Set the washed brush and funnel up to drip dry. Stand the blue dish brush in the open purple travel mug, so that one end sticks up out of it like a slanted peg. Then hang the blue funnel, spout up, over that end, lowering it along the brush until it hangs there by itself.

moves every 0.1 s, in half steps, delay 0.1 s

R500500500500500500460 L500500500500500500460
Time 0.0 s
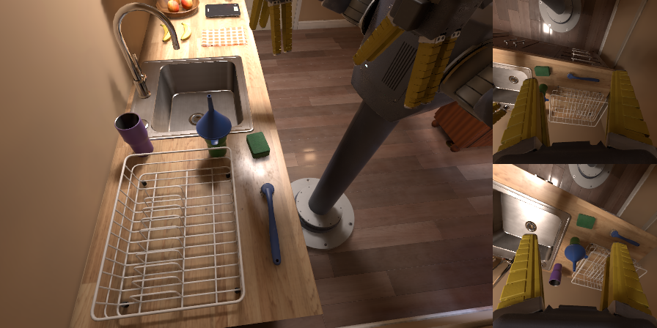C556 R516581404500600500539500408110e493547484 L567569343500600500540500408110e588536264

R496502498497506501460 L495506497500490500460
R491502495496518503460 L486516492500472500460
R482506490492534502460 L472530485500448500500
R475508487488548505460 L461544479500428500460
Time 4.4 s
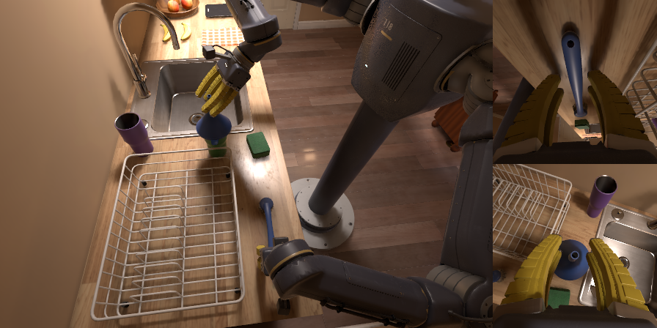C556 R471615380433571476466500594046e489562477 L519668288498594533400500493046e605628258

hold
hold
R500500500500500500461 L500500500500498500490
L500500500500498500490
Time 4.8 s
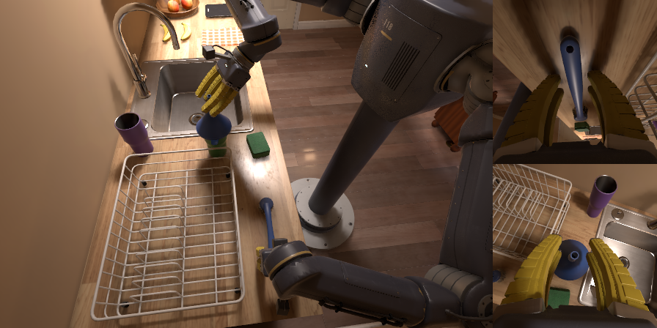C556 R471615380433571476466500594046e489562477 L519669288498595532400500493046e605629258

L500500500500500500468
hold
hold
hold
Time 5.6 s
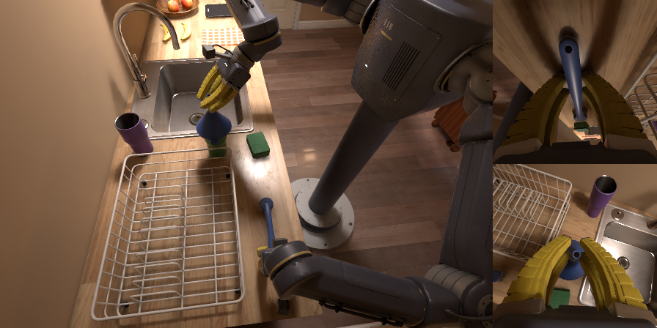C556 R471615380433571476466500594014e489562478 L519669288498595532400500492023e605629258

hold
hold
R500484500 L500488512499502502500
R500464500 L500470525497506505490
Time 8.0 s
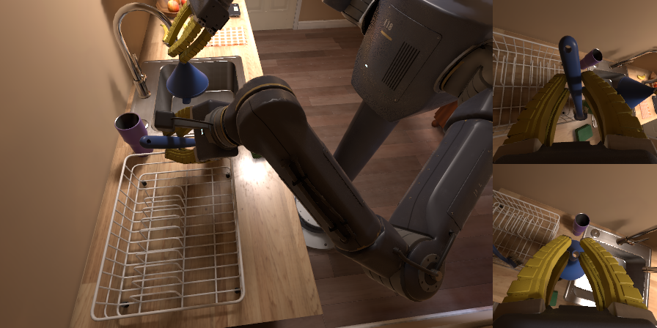C556 R457578384430569481467492594014e495541481 L459590329425557533498447585022e564607274

L422482571486528534500
L422488576486528534500
L423494579487528532500
L424496577487526532500
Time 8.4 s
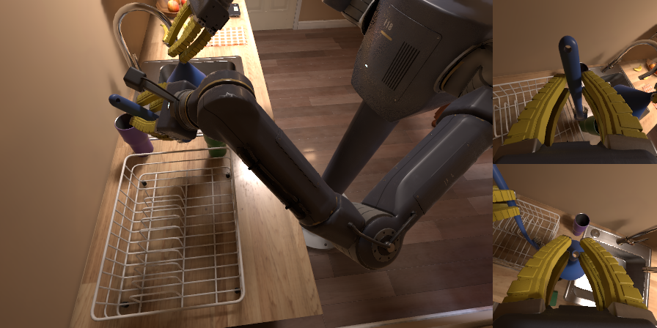C556 R457578384430569481467492594014e495541481 L444587343421544543525458587022e556609284

L424498577487526532500
L424498577488526530500
L426500578488526530500
L426498578488526530500
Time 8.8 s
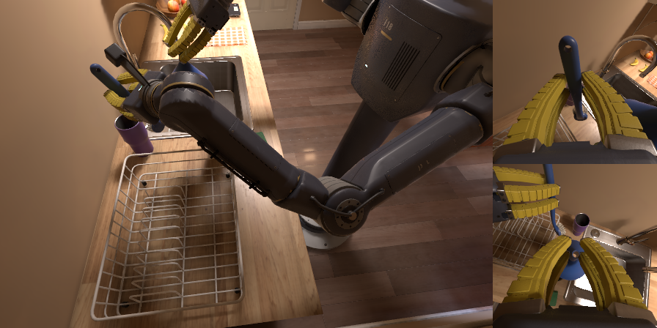C556 R457578384430569481467492594014e495541481 L427586359423531556550475583022e545610299

L427498574488526530500e452478597
L432500570488522526500
L447500555491516520500
R500500500500498500500 L464500537494512515500
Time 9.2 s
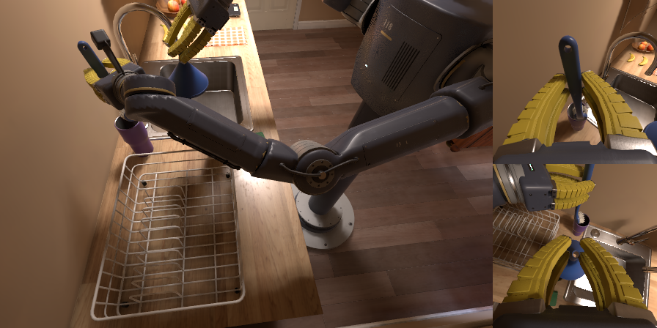C556 R457578384430569481467492594014e495541481 L412585375429521567568495573022e535604319

L481502517
hold
L500500500500500500500
hold
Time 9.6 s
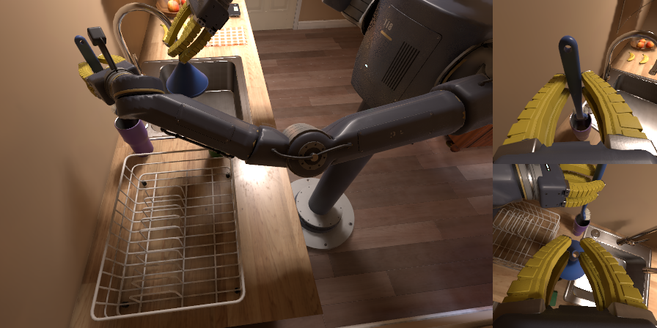C556 R457578384431569480466492594014e495541482 L409585379431519570571500571022e532600327

L500500500
L500502500
L501516498499498502500
L502534501498496504500
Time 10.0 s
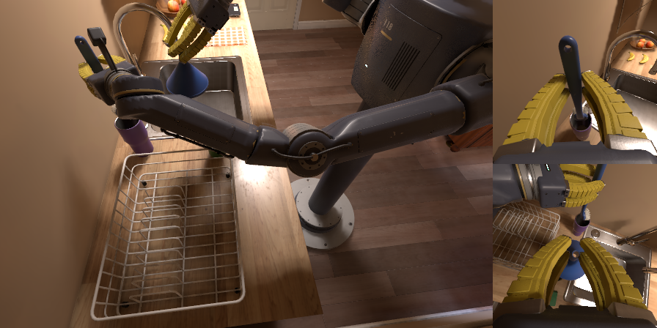C556 R457578384430569481466492594014e495541482 L409586379430519569571500571022e532601327

L502556501
L500572500
L500586500
L500592500
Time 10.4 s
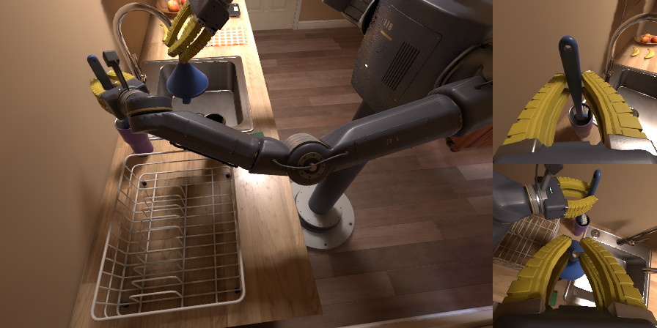C556 R457578384430569481466492594014e495541482 L409601379429518568570501572022e534610327

L500594500
L500590500
L500574500500498500500
L500554500
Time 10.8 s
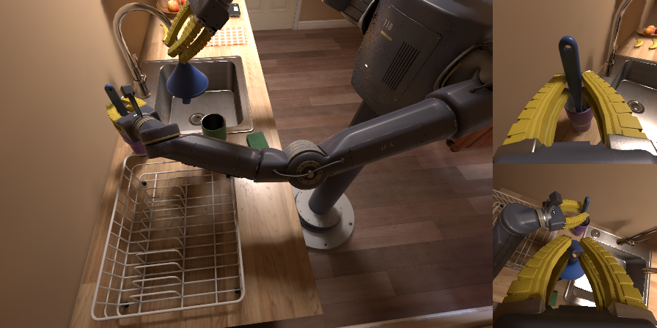C556 R457578384430569481466492594014e495541482 L409618379429518568570501572022e536618329

L501540498
L500532500500500500529
L500518500
hold
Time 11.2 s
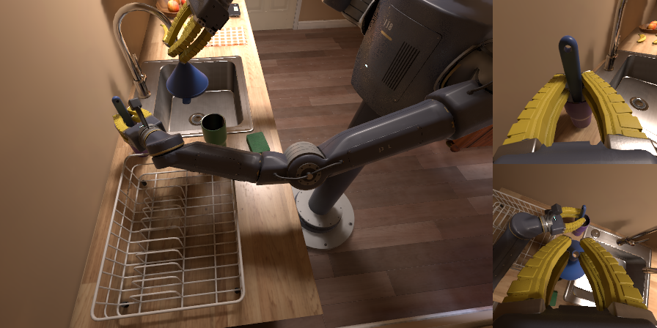C556 R457578384430569481466492594014e495541482 L409627379429518568569501572022e537622331

L500498500
hold
hold
hold
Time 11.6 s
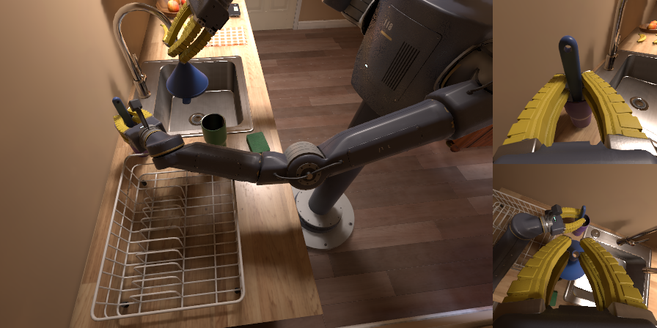C556 R457578384430569481466492594014e495541482 L409627379429518568569501572026e537622331

hold
hold
hold
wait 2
L511498488
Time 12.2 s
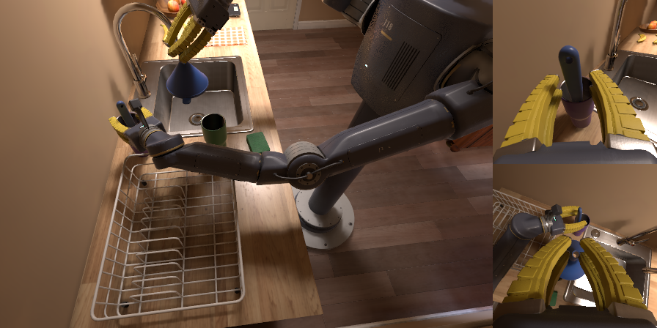C556 R457578384430569481466492594014e495541482 L409627379429518568569501572051e537622331

L525494475e520530468
L542490457
L557484447
L567480436
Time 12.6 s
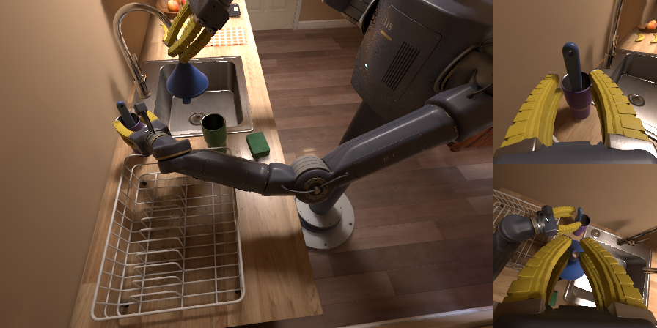C556 R457578384431569480466492594014e495541482 L416625372428518567569501573051e541628324

R498500499 L570478434500502500500
R485500494 L570478434
R469500490 L570476434
R445500484 L570476434e553518433
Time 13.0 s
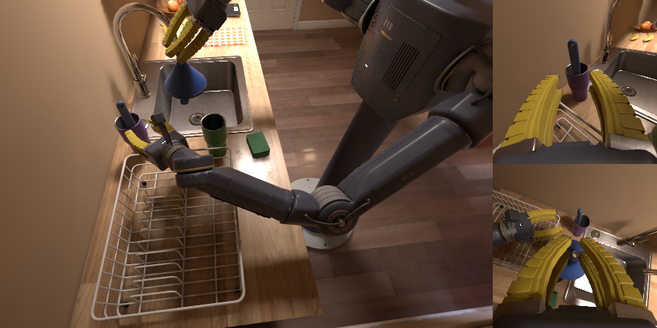C556 R455578383431569480466492594014e495542481 L431620358428518567569502573051e553635306

R427500479 L570474434
R414500474 L569476433
R411498472500500500500 L569476433
R408500472 L567478436
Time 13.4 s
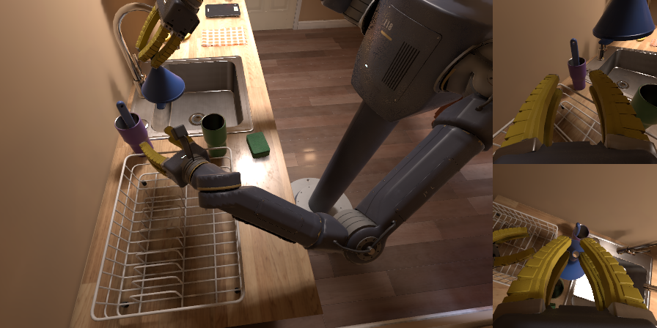C556 R439578379431570481466492594014e493545476 L446615343428518567569502573051e565638291

R408498472 L561478442
R412500473 L546484454
R419498476 L531490469
R439500483 L515494485
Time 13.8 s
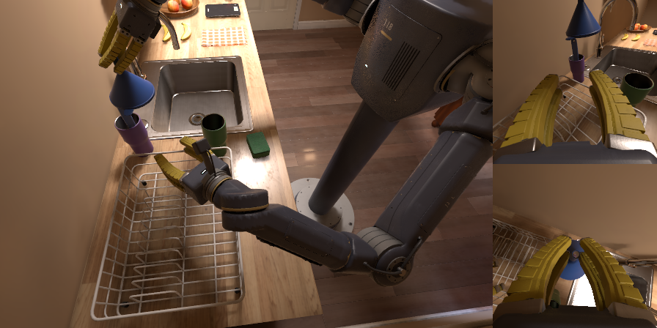C556 R420578373432571481466492594014e491549465 L458611332429518568569502572051e576638280

R458498489
R479498493501500503500
hold
hold
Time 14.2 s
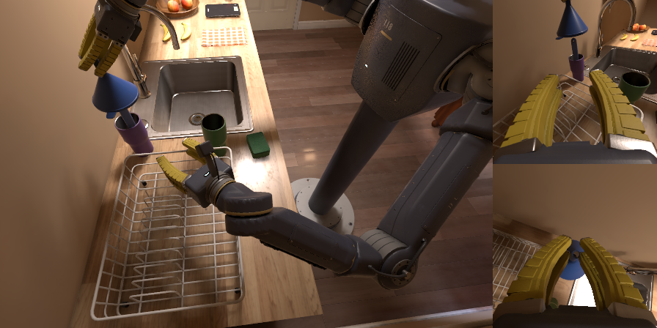C556 R412578370431570481466492594014e491551458 L459610331429518568569501572051e578637278

hold
R498516504
R497534505497500501500
R496550507 L500500500
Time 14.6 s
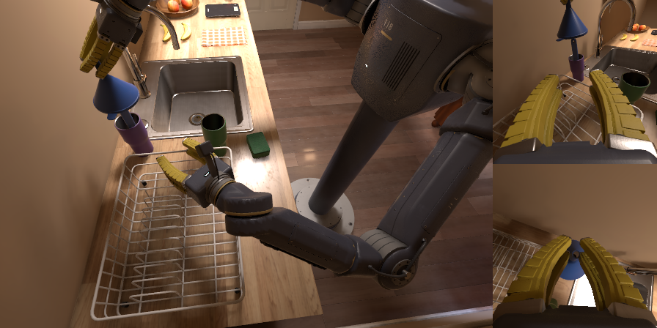C556 R412580371431570481466492594014e490552458 L459610331429518568569501572051e578637278

R495558509499500502500
R496562507499500502500
R494558506
R494546506
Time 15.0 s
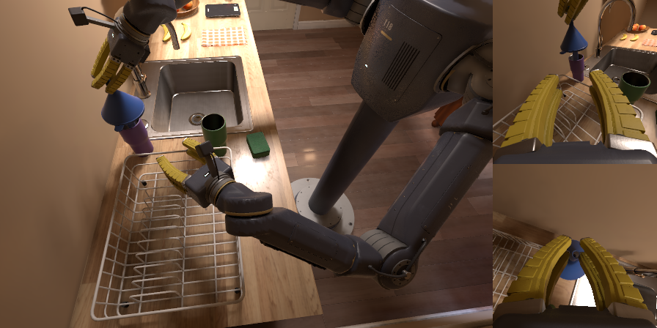C556 R411593372430569480466492594014e488559462 L459610331429518568569501572051e578637278

R497536505
R498528504
R497522501
R499512502
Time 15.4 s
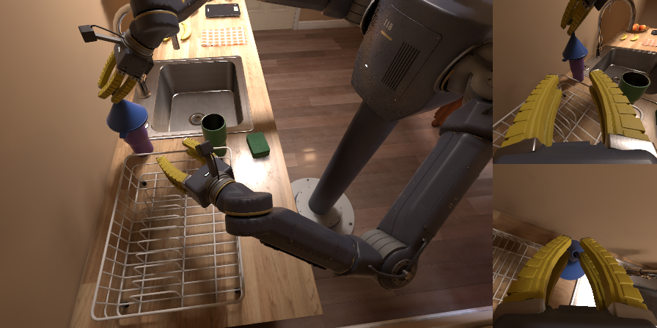C556 R410600373430569480466493594014e487564463 L459610331429518568569501572051e578637278

R500504500
hold
hold
R500500500500500500526
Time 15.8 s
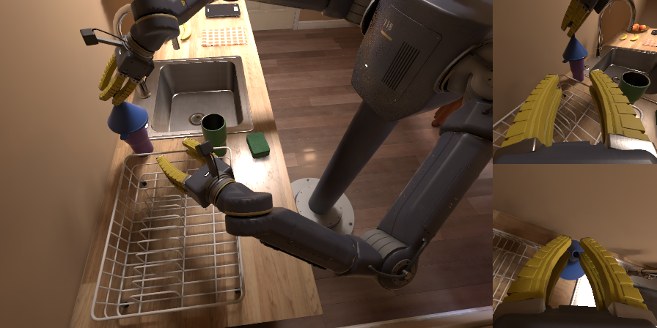C556 R410601373430569480466493594014e487566463 L459610331429518568569501572051e578637278

hold
hold
hold
hold
hold
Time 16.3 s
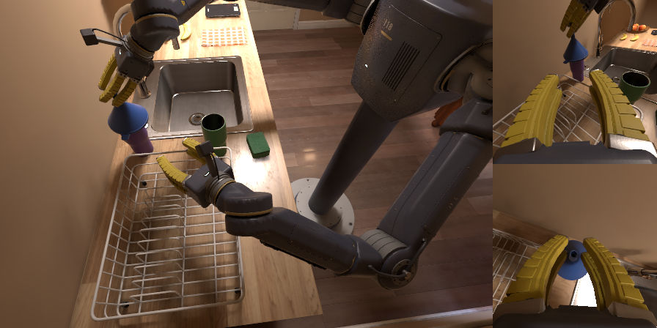C556 R410601373430569480466493594031e487566463 L459610331429518568569501572051e578637278

hold
hold
R502498501500500500519
R510490503
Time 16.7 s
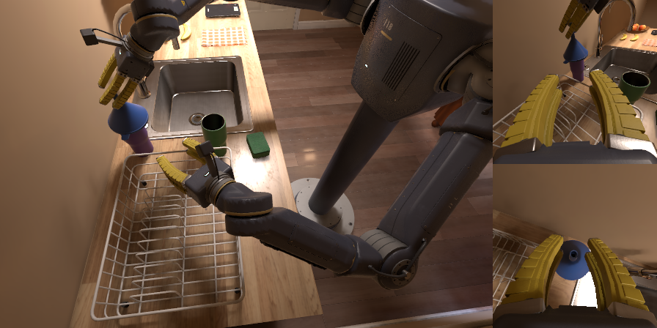C556 R410601373430569480466493594045e487566463 L459610331429518568569501572051e578637278

R521478507500500500540
R537462511500500500540
R551452514500500500540
R559442516
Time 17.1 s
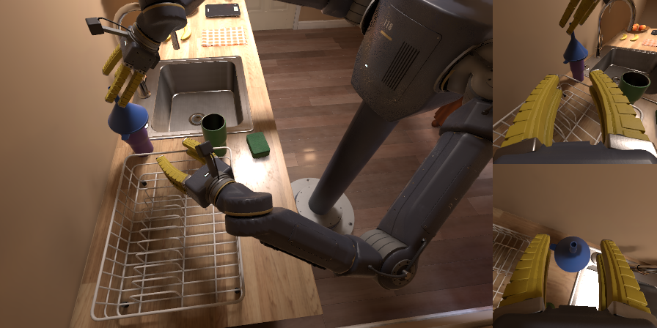C556 R418593376430568480466493594096e488560468 L459610331429518568569501572051e578637278

R561438517501500498500
R561440517
R555448516
R541460513
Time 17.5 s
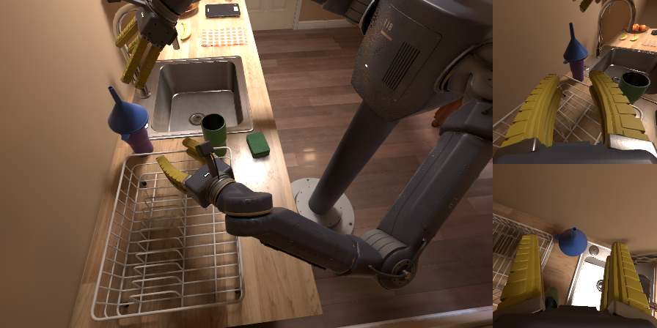C556 R431581379430568480466492594110e491550475 L459610331429518568569501572051e578637278

R528472506 L500500500
R515486501
hold
hold
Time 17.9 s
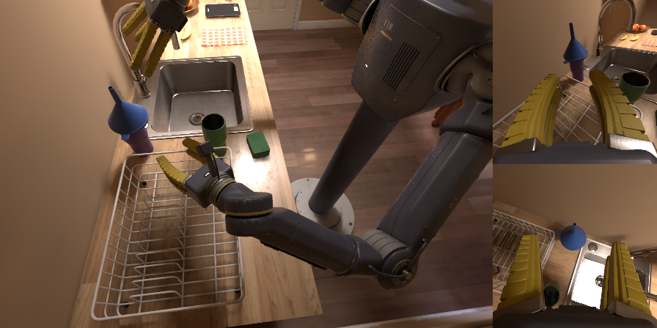C556 R435577380430568480466492594110e492547476 L459610331429518568569501572051e578637278

hold
hold
hold
hold
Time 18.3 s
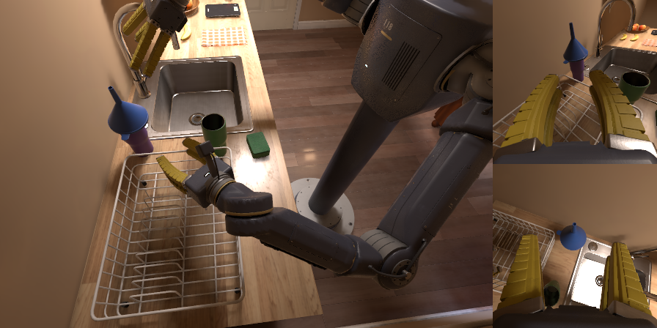C556 R434577380430569480466492594110e492547476 L459610331429518568569501572051e578637278

hold
hold
hold
hold
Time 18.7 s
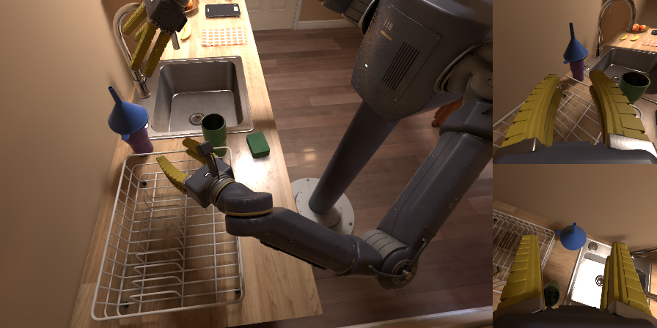C556 R434577380430569480466492594110e492547476 L459610331429518568569501572051e578637278

done
